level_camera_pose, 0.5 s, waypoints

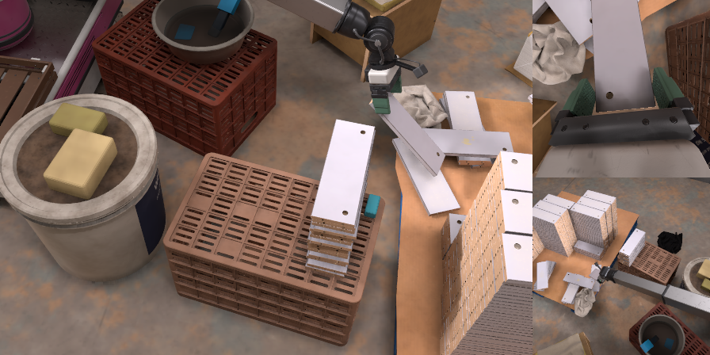R 321 1103 1062, 25 93 -27, -44 -14 -89, 89. Camera 1455, 0 81 59, 100 0 0
R580776516525593473456486411089

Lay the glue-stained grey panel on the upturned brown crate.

R575747502515562423443441442075
